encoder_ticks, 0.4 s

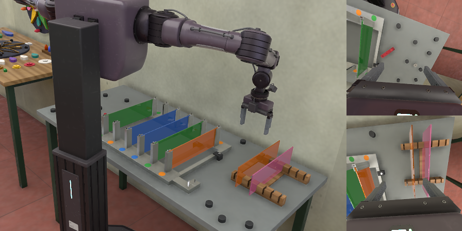R joints 85 92 -106 99 -68 -3 -68, 350 -503 212, 1 0 -100, -26 -97 0, 101. L joints 112 76 -126 116 -74 -2 126, 384 356 267, 0 0 -100, 3 100 0, 110. Torso joints 866. Base. Camera -997 -835 891, 80 42 -44, 48 -87 6
3015,3091,838,3179,1270,2011,1273,101,3323,2918,611,3369,1201,2025,3484,110,866,0,0,2048

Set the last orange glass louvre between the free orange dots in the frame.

3015,3091,839,3180,1270,2011,1273,110,3323,2918,611,3369,1201,2025,3484,110,866,0,0,2048
